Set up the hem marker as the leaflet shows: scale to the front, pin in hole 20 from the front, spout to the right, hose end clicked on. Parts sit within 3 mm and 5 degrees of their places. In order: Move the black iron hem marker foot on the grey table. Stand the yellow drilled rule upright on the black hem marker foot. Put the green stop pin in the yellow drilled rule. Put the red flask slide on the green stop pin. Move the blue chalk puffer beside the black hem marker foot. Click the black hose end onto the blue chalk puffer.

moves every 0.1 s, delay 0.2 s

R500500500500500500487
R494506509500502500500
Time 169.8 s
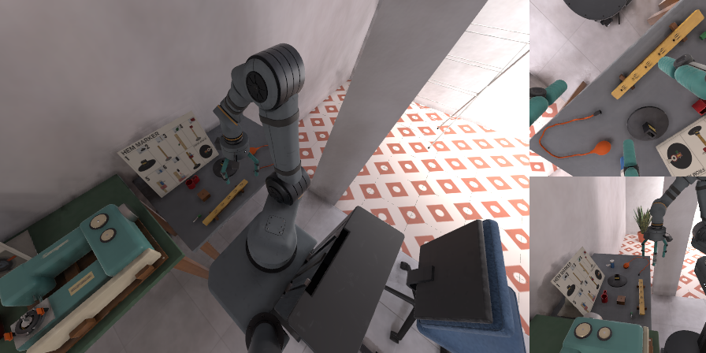C555 R474656365500600501435501424128e505542334

R485515523500505500473
R479522533500507500500
R477524536500508500472
R478523535500508500500
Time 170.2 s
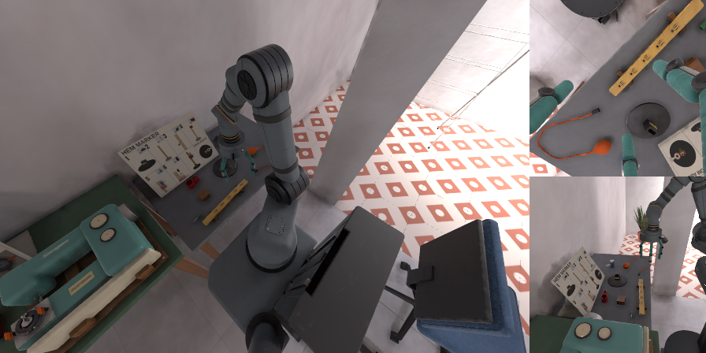C555 R469662373500600500431500428107e497545343

R478523534501507500476
R478523535501507501500
R478523536501508501482
R478523536501508500500
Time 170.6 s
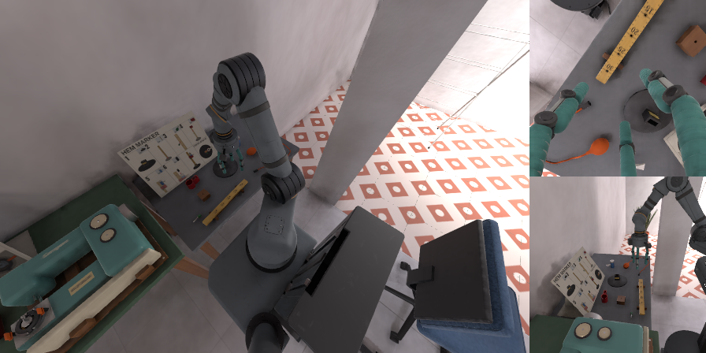C555 R460672388500600499423500436074e485555357

R477523536502507500500
R476524537502508501500
R475526539501508501500
R474527541501509500500
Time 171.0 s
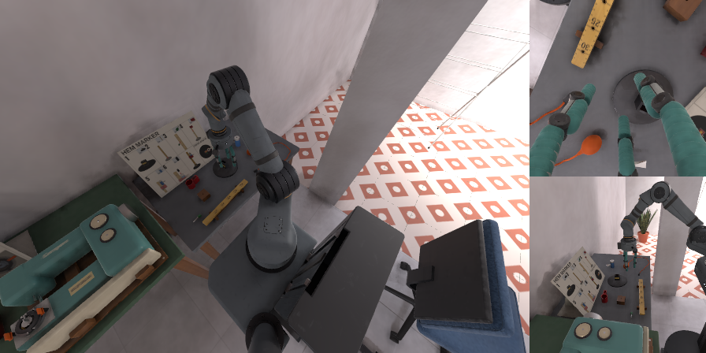C555 R450682403500600499416500446062e475567369

R473527541501509500500
R480520530502506501500
R491509514502503501500
hold
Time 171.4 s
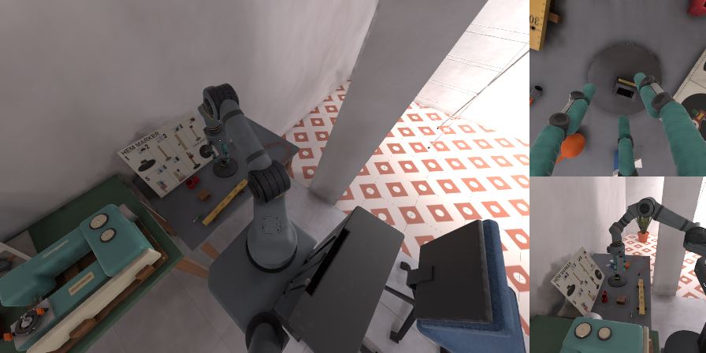C555 R441693418501600498410500456062e466584379

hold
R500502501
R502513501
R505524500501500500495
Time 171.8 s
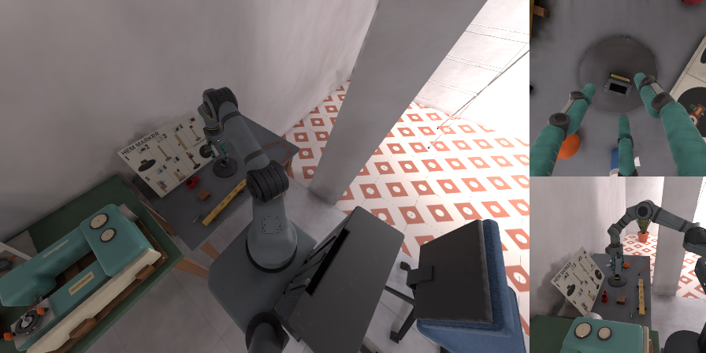C555 R440693420500600500410500457062e466585379

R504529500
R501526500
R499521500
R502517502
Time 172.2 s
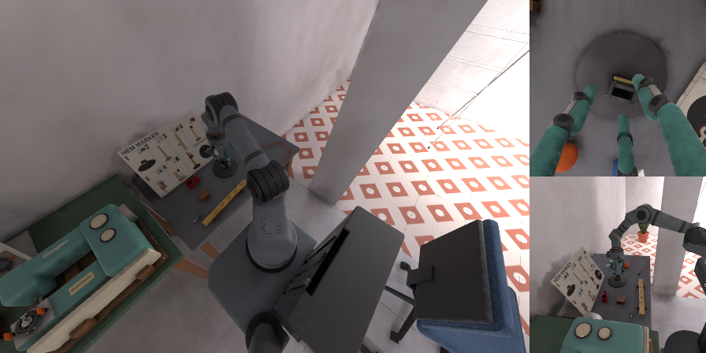C555 R441704419500600500410500457057e465591382

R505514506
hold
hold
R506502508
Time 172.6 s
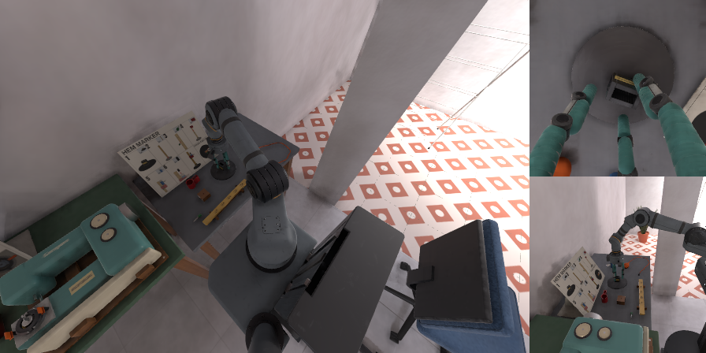C555 R440708418499600499410499456059e464594382

R505502507
R503502503501503499500
R500502499501505499500
R497502495501506499500
R495501493501505499500e496500495
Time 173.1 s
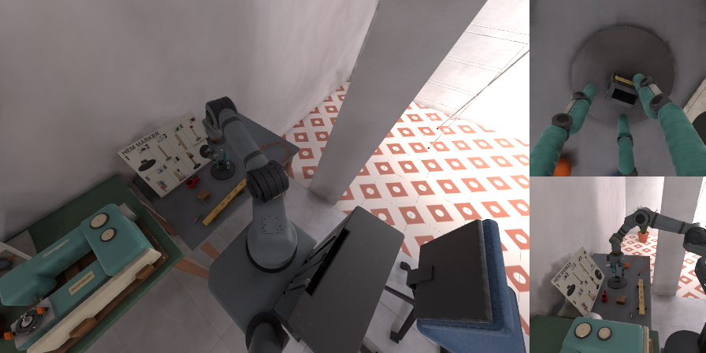C555 R440709417499600499409499458058e464594382

R495500493500503499500
R499499497
hold
hold
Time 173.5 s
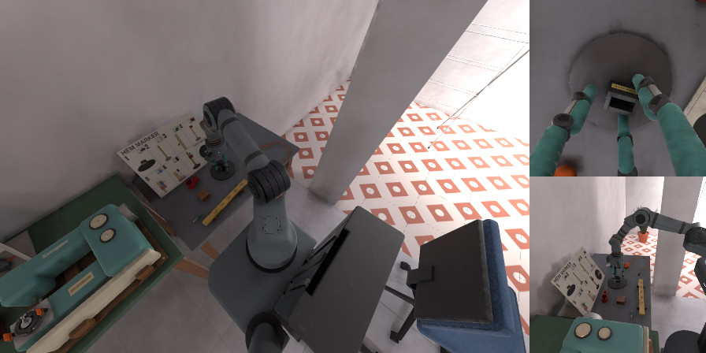C555 R438709415500600500407500463057e462594380

R500500500500500500462
hold
hold
hold
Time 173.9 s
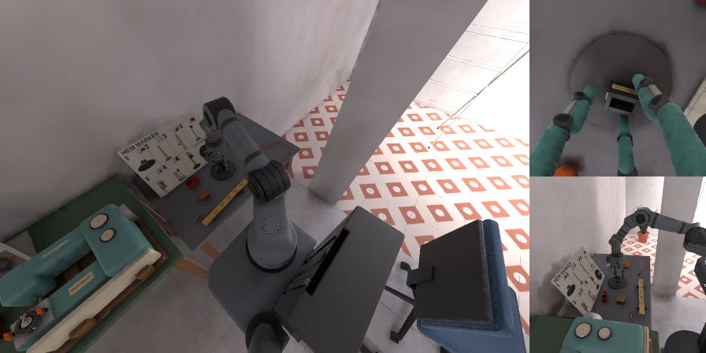C555 R438709415500600500407500463056e462594380

hold
hold
hold
hold
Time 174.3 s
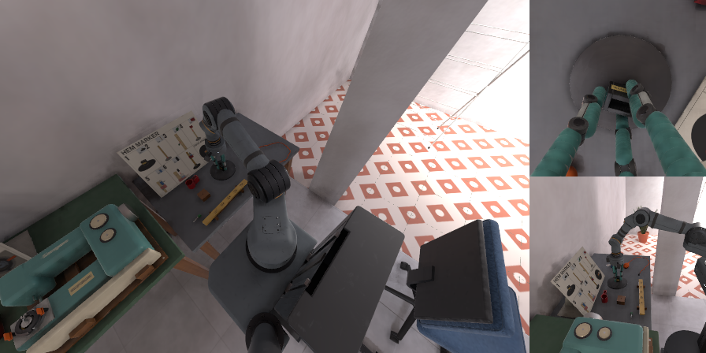C555 R438709415500600500407500463031e462594380

hold
hold
R501499502
R501496502
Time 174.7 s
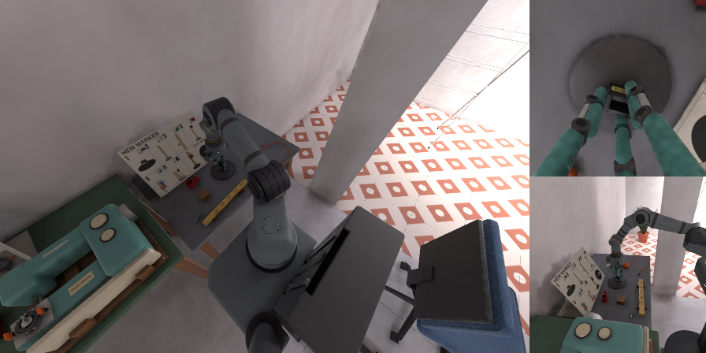C555 R438709415500600500407500463030e462594380

R501492502
R501488502
R500485502
R499486501
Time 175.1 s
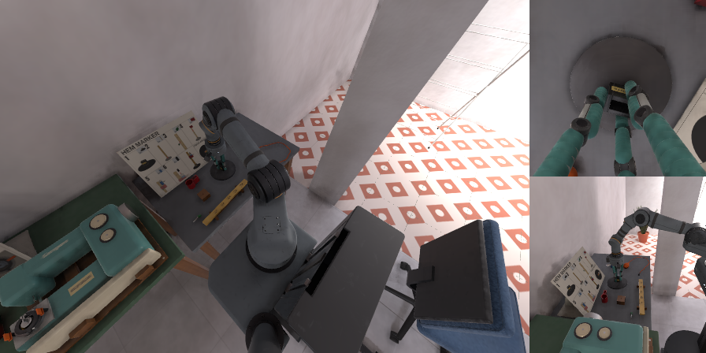C555 R439709414500600499407500463030e463593379

R499485500
hold
hold
R510494500500507500500
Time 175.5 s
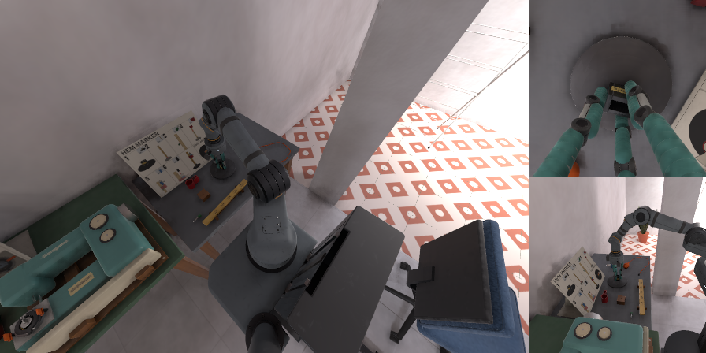C555 R438705414500600500407500463030e463591379

R519494502501513500500
R525494502501516500500
R524493501500515500500
R522493501499515500500
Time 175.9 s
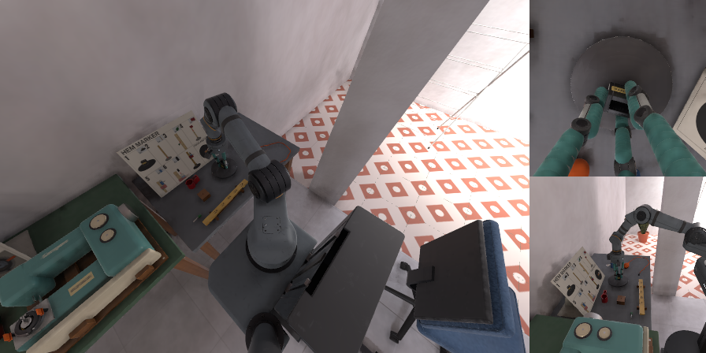C555 R443705415500600501403500475030e467589380

R520494502500514500500
R514496501501509500500
R506497499
R499499499
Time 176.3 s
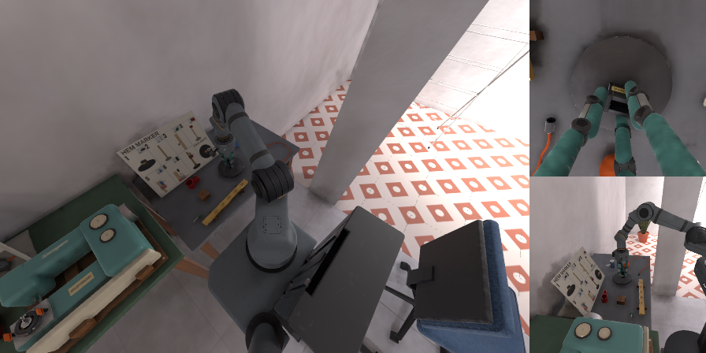C555 R453705416500600500400500497030e473587381

R499501499
R500502500
R501501499
R500498499
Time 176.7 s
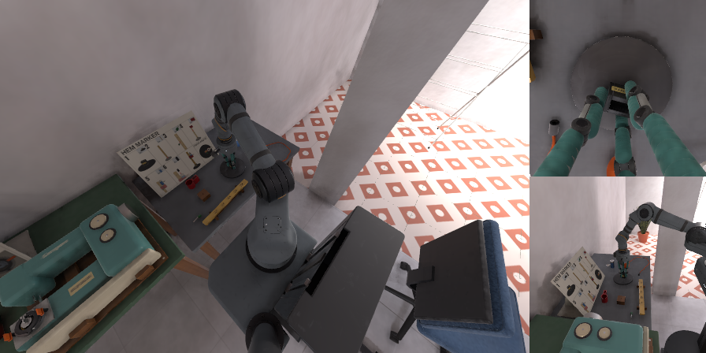C555 R453708416501600500400501497030e472589382

hold
hold
R500501499500500500524
hold
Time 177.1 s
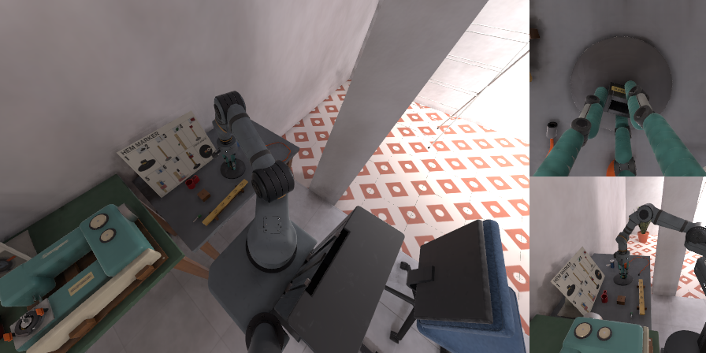C555 R453709416500600500400500497030e472590382

hold
hold
hold
hold
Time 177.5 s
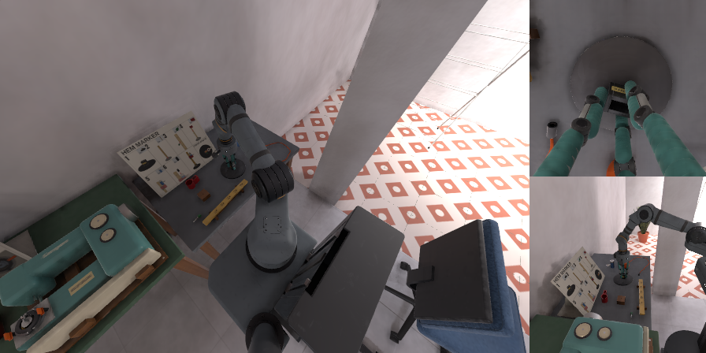C555 R453709417500600500400500497030e471590383

hold
hold
hold
hold
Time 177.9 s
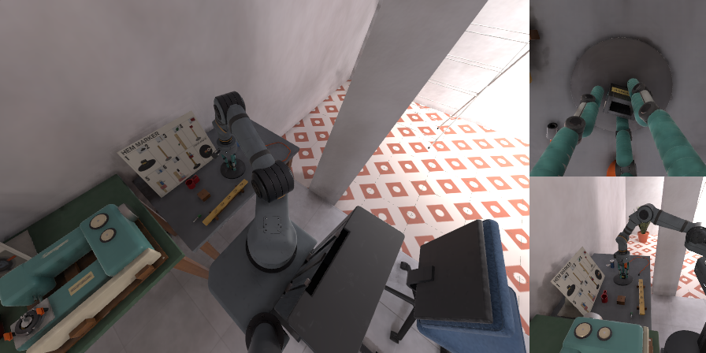C555 R453709416500600500400500497047e471590383

R500492500
R500479500
R501468499501496499500
R503465496501489498500
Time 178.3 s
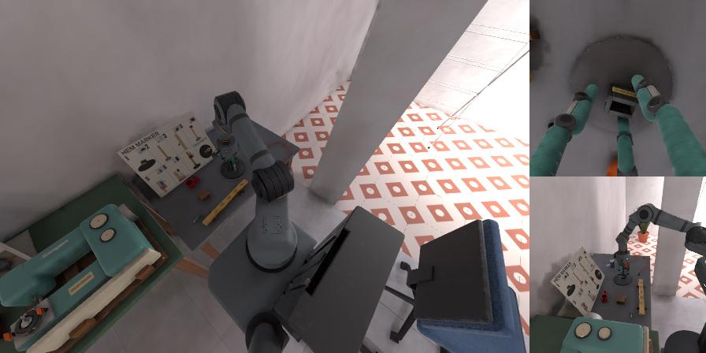C555 R453707416500600500400500497054e472587382

R504472494502480496503
R506485493503473494503
R506495492504470492500
R506498492504469492500
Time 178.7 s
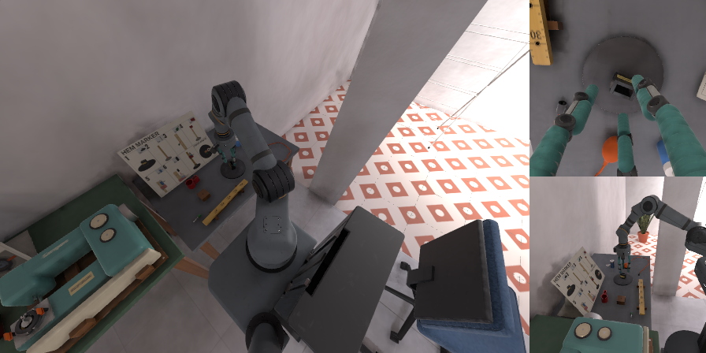C555 R454694415504600504403505476056e472577376

R505497491503468493500
R504498490502468494500
R502499488501468494500e499495488
R501500486500468494503
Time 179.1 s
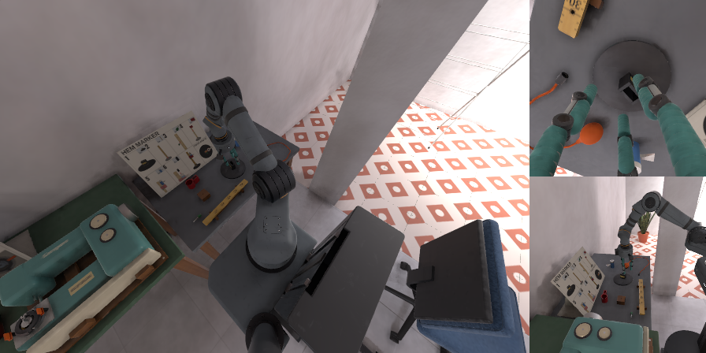C555 R456692411510599513426516435057e470573371

R501500485499469494500
R501501483499468495500
R501503482498469496500
R501503480497469496500
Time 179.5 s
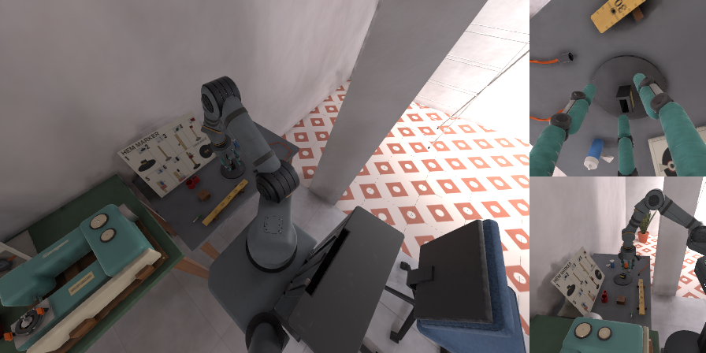C555 R456693405511598519466521408060e470570366

R501503479496468496503
R501504477496468496500
R501505476495469497500
R500505475494469498500
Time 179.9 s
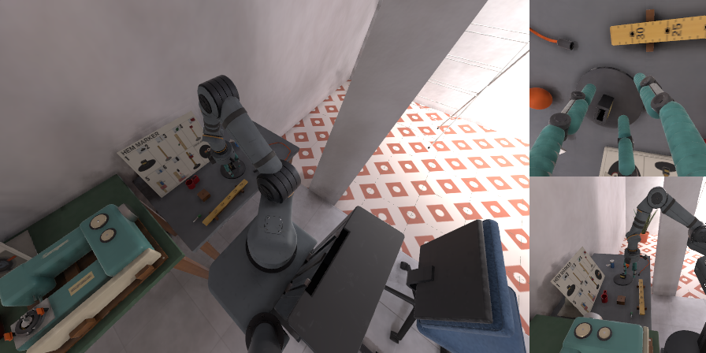C555 R456694396507598519514518403063e469568363

R499506475494468499500
R499506475494468500500
R499506475493469500503
R498505475493469501500
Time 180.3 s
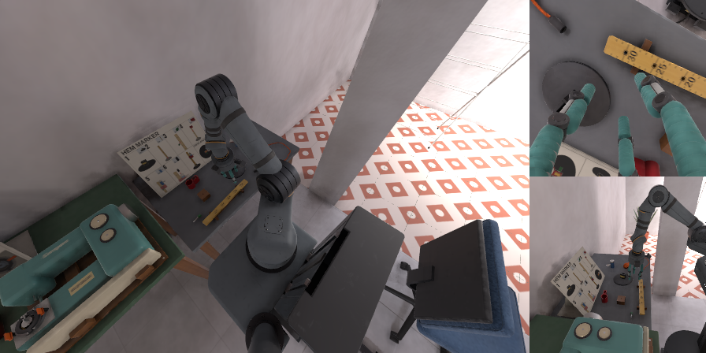C555 R456696385502599514559510420063e469567361

R496506475494468502500
R496505475494468503500
R496504476494468504500
R494504477494468505500
